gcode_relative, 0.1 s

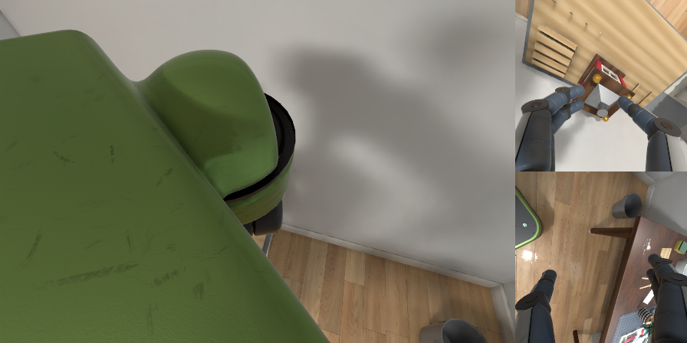R 339 -316 111, 40 -15 -90, 85 -31 43, 126, tips 0 -75 146, 12 74 147, -12 74 147. L 112 709 341, 1 16 -99, -97 23 3, 47, tips 0 33 145, 12 -32 146, -12 -32 147. Base. Head 68 55. Camera 59 69 998, 22 54 -82, 93 -38 0

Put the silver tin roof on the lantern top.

T2 G91 G1 X-0.6 Y0.0 Z-0.2 A0.0 B0.0 C0.0 S47.6
